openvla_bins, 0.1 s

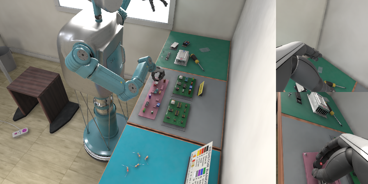R 138 -94 1501, 2 69 72, 90 -32 28, 21, tips 15 27 124, 24 63 125, 7 63 125. L 148 -577 1433, 57 82 -1, -75 51 -42, 96, tips 15 12 123, 21 -106 124, 4 -106 125. Base. Camera 1020, 0 -70 -72

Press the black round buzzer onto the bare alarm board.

128 128 128 128 128 128 39 128 130 128 128 127 128 128 127 128 128 128 128 128 128 128 255 128 128 128 128 128 128 128 128 128 128 128 128
